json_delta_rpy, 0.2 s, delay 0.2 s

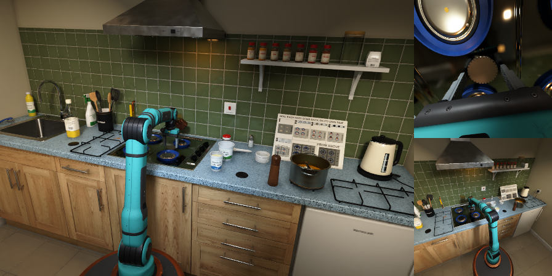R 641 319 20, 0 0 -100, -35 94 0, 76. Base. Camera -557 -875 720, 75 56 -36, 60 -80 3

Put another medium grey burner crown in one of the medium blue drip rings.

{"arm": {"position": {"x": 6.7, "y": 50.9, "z": 13.8}, "rotation": {"roll": 0.0, "pitch": 0.0, "yaw": 8.9}}}
